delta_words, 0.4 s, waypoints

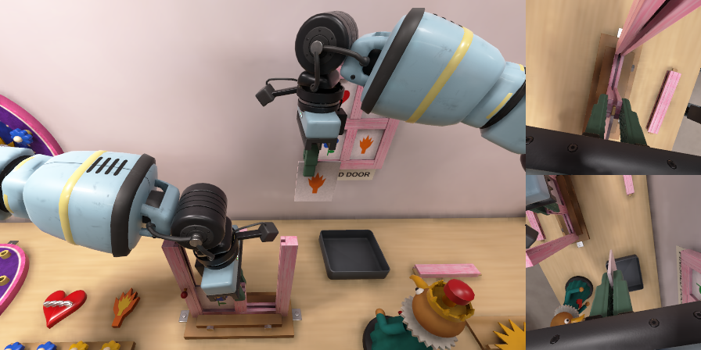R 86 257 355, 0 100 0, 0 0 100, 3. L -46 447 221, 19 98 0, 1 0 -100, 17. Base. Camera 1354, 0 61 79, 100 0 0

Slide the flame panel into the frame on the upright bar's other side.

R right 0 close 3 L left 4 down 1 tipaway 0 close 17 B500500500
